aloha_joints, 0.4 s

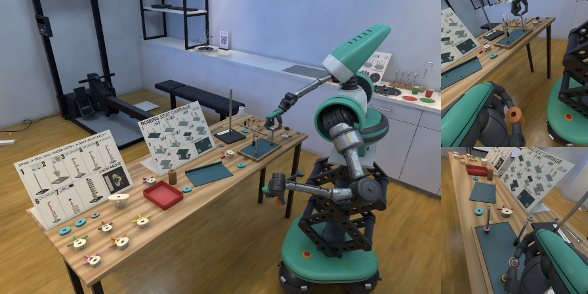R joints 108 72 -121 123 -98 28 -152, 434 -144 114, -16 30 -94, 87 49 1, 8, tips 18 30 107, 18 62 108, 6 45 62, -10 43 56, -22 41 51. L joints -34 28 52 118 92 -99 -54, 208 400 77, -24 -25 -94, -71 71 0, 12, tips 17 -28 107, 18 -64 109, 6 -45 63, -10 -43 56, -22 -42 51. Torso joints 213. Base. Camera -54 1468 940, 40 -77 -49, -89 -46 1
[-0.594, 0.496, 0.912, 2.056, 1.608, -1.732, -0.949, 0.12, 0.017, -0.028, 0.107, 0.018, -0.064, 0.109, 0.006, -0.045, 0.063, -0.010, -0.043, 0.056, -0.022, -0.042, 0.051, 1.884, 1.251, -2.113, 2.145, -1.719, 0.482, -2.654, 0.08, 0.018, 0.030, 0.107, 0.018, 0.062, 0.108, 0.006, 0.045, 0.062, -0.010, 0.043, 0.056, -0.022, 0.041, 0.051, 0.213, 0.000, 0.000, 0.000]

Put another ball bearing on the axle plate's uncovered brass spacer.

[-0.594, 0.496, 0.912, 2.055, 1.608, -1.732, -0.949, 0.00, 0.017, -0.035, 0.104, 0.019, -0.055, 0.104, 0.006, -0.045, 0.062, -0.011, -0.042, 0.056, -0.022, -0.042, 0.050, 1.724, 1.163, -2.138, 2.037, -1.879, 0.335, -2.576, 0.00, 0.017, 0.035, 0.104, 0.019, 0.056, 0.106, 0.006, 0.044, 0.063, -0.010, 0.043, 0.056, -0.021, 0.041, 0.051, 0.213, 0.000, 0.000, 0.000]
